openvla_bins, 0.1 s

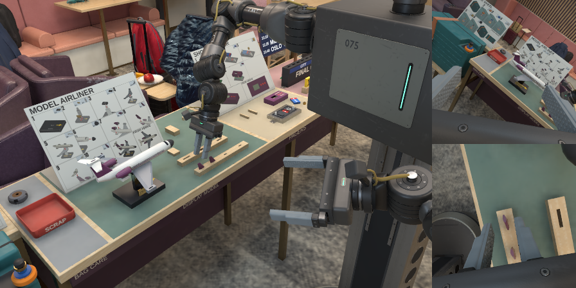R -51 31 1316, -20 93 29, -71 -34 61, 29. L 125 79 711, -90 -1 44, 30 -73 61, 110. Base. Camera 787, -3 -85 -52

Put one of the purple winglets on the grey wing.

129 135 133 128 128 128 67 128 128 128 128 128 128 255 128 128 128
